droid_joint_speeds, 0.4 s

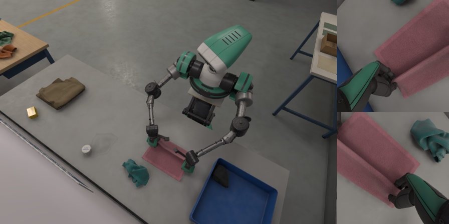R joints 71 26 -60 70 65 -100 37, 531 -139 43, -66 1 -75, 75 0 -66, 0, tips 16 42 123, 21 57 126, 4 55 124, -13 53 122, -28 55 110. L joints 93 18 -99 53 95 -83 34, 565 108 37, -66 1 -75, -75 2 66, 0, tips 15 -42 123, 21 -58 126, 4 -55 124, -12 -53 122, -28 -55 109. Torso joints 241. Base. Camera 987 130 1161, -52 -24 -82, -49 87 5

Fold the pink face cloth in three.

[-0.14, 0.25, 0.01, 0.54, -0.26, 0.28, 0.23, 0.85, -0.001, -0.029, 0.004, 0.000, 0.019, 0.002, 0.000, 0.014, 0.000, 0.000, 0.016, -0.001, 0.002, 0.015, 0.000, 0.07, 0.32, -0.06, 0.67, -0.35, 0.38, 0.41, 0.85, -0.002, 0.027, 0.006, 0.001, -0.018, 0.003, 0.000, -0.012, 0.002, 0.000, -0.013, 0.000, 0.001, -0.013, 0.000, 0.000, 0.000, 0.000, 0.000]
